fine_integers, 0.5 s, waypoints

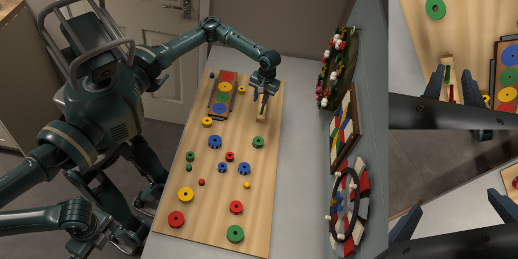R 291 -389 240, 0 0 -100, 0 100 0, 110. L 462 416 167, -1 0 -100, -99 11 1, 30. Base. Camera 660 -532 1121, -30 56 -78, 88 48 0
29122,-38914,23994,6,-31416,-13,11000,46154,41557,16741,20953,-23366,-117,2954,0,0,0

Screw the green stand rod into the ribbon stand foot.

29121,-38929,23972,9,-31414,-2,11000,46804,47173,15481,22196,-22235,-196,2954,-21,22,1
